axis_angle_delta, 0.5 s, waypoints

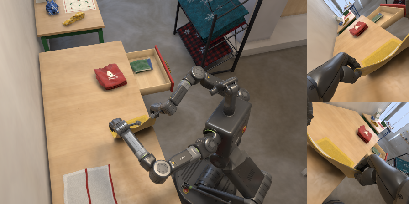R 440 184 942, -2 0 -100, 95 -32 -2, 0, tips 15 45 122, 21 57 125, 5 56 124, -12 52 122, -27 54 109. L 548 399 942, 3 -2 -100, -85 52 -3, 0, tips 15 -45 122, 21 -57 125, 4 -55 123, -13 -53 122, -28 -55 109. Base. Camera -83 1062 2383, 33 -53 -78, -81 -59 6

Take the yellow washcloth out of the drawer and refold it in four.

right position: -2.3 1.1 -3.1; rotation: 0.25 0.97 0.02 1.6; gripper: 0.1; thumb: 0.2 1.3 -0.6; index: -0.1 -1.1 -0.4; middle: -0.1 -0.3 -0.1; ring: 0.0 0.0 0.0; little: 0.0 0.0 0.0
left position: -2.2 1.2 -3.0; rotation: 0.57 0.82 0.01 1.8; thumb: 0.2 -1.4 -0.7; index: -0.1 1.1 -0.4; middle: 0.0 0.1 -0.1; ring: 0.0 0.0 0.0; little: 0.0 0.0 0.0
base: 0.0 0.0 0.0
